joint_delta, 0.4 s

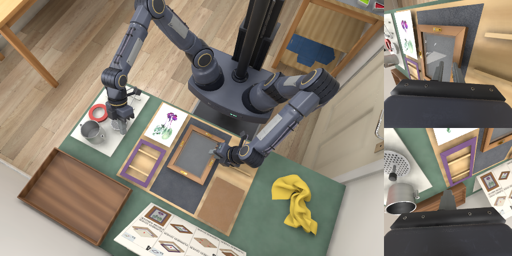R joints 34 19 37 85 -17 50 12, 570 -283 148, 50 25 -83, 12 93 35, 0. L joints -6 25 1 99 18 55 -3, 460 75 55, 0 -57 -82, 0 82 -57, 22. Torso joints 350. Base. Camera 776 136 1113, -33 -17 -93, -46 89 0

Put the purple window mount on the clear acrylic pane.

R337562366463408479519500 L500500500500500501500500 B500500500
